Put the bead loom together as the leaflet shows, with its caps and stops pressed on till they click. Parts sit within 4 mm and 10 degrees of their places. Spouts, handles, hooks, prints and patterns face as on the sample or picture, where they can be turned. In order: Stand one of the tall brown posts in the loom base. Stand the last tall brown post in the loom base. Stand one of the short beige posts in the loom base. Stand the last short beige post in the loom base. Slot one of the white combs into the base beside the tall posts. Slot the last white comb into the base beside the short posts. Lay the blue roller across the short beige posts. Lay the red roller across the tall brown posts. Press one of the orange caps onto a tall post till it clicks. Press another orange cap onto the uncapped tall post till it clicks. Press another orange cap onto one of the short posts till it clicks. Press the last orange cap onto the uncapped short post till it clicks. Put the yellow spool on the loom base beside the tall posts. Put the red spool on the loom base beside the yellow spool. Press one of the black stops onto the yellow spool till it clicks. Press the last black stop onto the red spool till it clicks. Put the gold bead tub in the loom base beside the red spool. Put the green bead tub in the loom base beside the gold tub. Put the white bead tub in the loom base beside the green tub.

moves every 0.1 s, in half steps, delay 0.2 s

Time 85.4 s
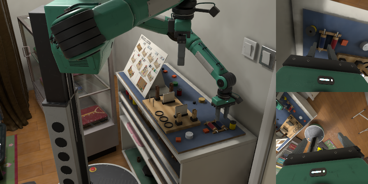C529 R532592467499600499486499401110e464550405 L600715553500600499407500464038e549616619

hold
hold
hold
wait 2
L498518502500500502500
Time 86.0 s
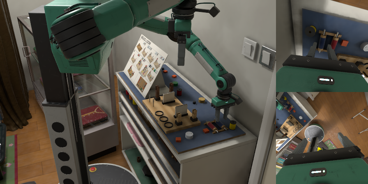C529 R532592467499600499486499401110e464550405 L600716553501600499407500464038e549616619

L498536504502502502500
L498542504
L498536502
L498520504
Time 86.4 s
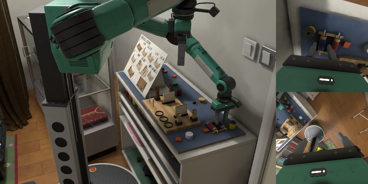C529 R532592467499600499486499401110e464550405 L600721553499600500406499465038e548619617

L498504504
hold
L498498502500500500474
hold
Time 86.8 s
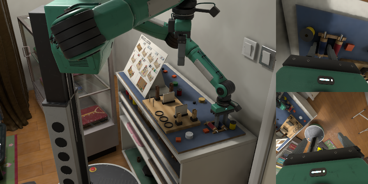C529 R532592467499600499486499401110e464550405 L600725553499600500406500465038e546623614

hold
hold
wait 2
L498478502
L496456504500496500500
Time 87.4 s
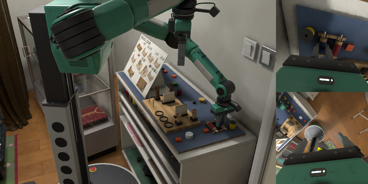C529 R532592467499600499486499401110e464550405 L600725553499600500406499465021e546623614

L487438507500486500500e517456532
L477432510500476500500e516448542
L471434511500470500500
L467444511500466500500
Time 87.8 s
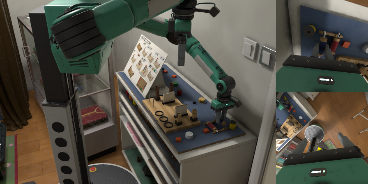C529 R532593467499600500486499401110e464550405 L599717554500600500408500461021e548617619

L465454511500464500500
L465460511500464500500
L465466511500464500500
L467468511500464500500e502478522
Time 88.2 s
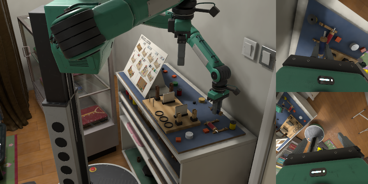C529 R532592467499600499486499401110e464550405 L592705556501600501421501439021e550608629

L465474511498464502500e502480518
L467478509498464502500e500484518
L465484507500466500500e498494516
L467486507500466500500e499498512
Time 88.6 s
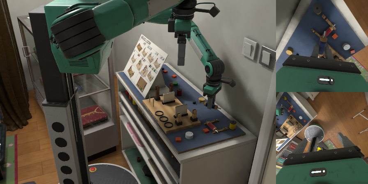C529 R532592467499600500486499401110e464550405 L585698558501600500441501419021e551602635

L467488505500464500500
L468490503500464500500
L466492503500464500500
L466494503500464500500
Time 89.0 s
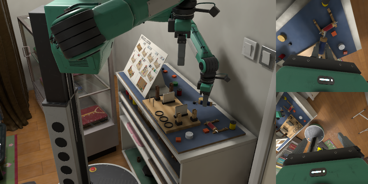C529 R532592467499600499486499401110e464550405 L579696559501600500461501408021e550601639

L464496500500466500500
L464496500500466500500
L462496500500464500500e500498502
L460498498500464500500
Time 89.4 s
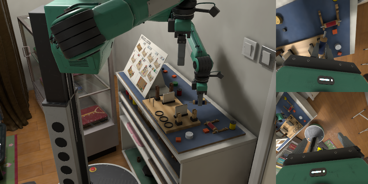C529 R532592467499600499486499401110e464550405 L571694559501600501491501400021e550601642

L458500496498466500500
L458504498498466500500
L464510498500472500500
L470516499500480500500
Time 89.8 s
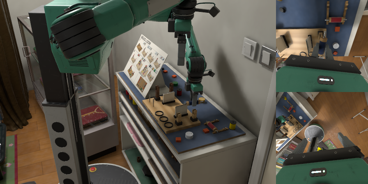C529 R532592467499600499486499401110e464550405 L563694558501600501516501401021e549602643

L482522500500490500500
L492524501500496500500
L498524502
L500522502
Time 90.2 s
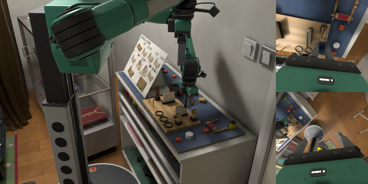C529 R532592467499600499486499401110e464550405 L556698558501600501534501406021e549605643

L500514502
hold
hold
hold
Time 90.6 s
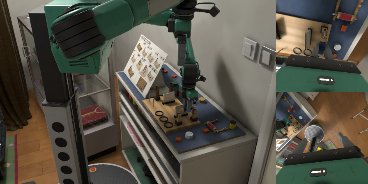C529 R532592467499600499486499401110e464550405 L556703558501600501535501406021e548608642

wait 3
L498500502
L498504500
L498508500
L498508502e501502494
L498508502e500502496
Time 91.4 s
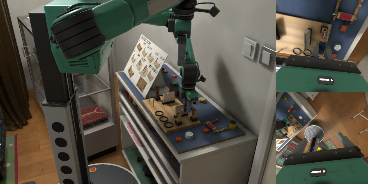C529 R532592467499600499486499401110e464550405 L556703557501600501535501406021e548609642

L498508502e500504496
L498510502e501504494
L500508502e498508496
L498508502e498508498
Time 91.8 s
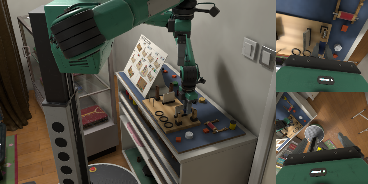C529 R532593467499600499486499401110e464550405 L556705557501600501535501406021e548610641

L498508502
L498508502
L498510502
L498510502
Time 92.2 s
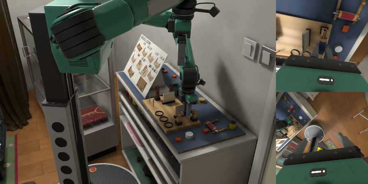C529 R532593467499600499486499401110e464550405 L556708557501600501535501406021e548611640

L498508504
L500508504
L500508502
L498506502
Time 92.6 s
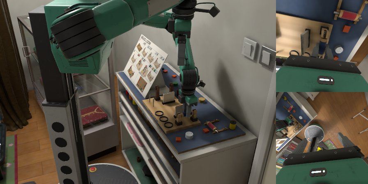C529 R532592467499600499486499401110e464550405 L556710557501600501535501406021e548612640

L498502502
hold
hold
L498498502
hold
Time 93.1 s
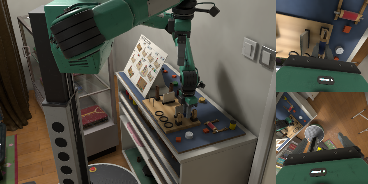C529 R532592467499600499486499401110e464550405 L556711557500600501535501406021e547613640

hold
hold
L500498502500500500517
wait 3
L498492502
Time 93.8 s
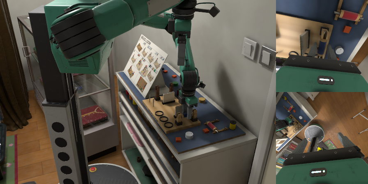C529 R532592467499600499486499401110e464550405 L556711557500600501535501406038e547613640

L498476502
L498458502498502500493
L502448500498510500500
L508452499500518500500
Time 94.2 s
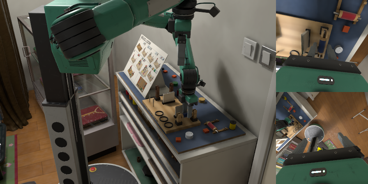C529 R532592467499600499486499401110e464550405 L556708557501600501534501406037e548612640

L517464496500526500500e509472491
L519476494500532500500
L521484494500534500500
L520488496500536500500
